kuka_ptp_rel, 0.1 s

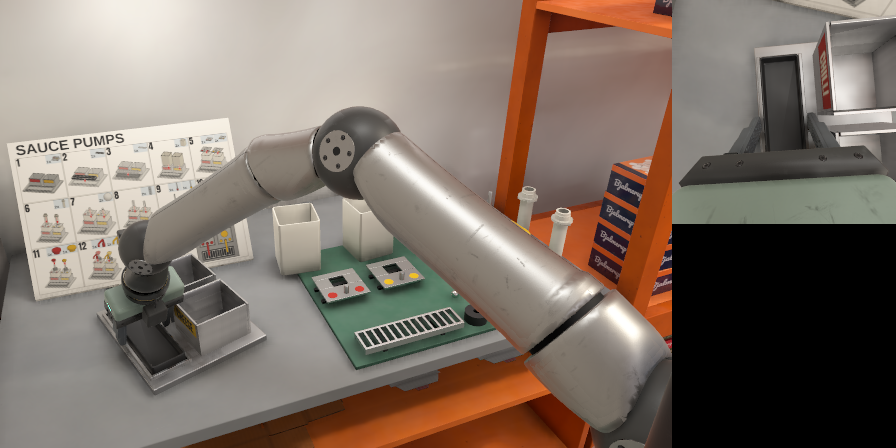R joints -21 61 25 70 -51 35 -130, 663 400 834, 41 13 -90, 30 -95 0, 66. Torso joints 519. Camera -176 382 1458, 81 -32 -48, -37 -93 -1

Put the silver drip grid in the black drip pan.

PTP_REL {A1 0.15, A2 -0.44, A3 0.24, A4 0.15, A5 0.18, A6 0.33, A7 -0.21}
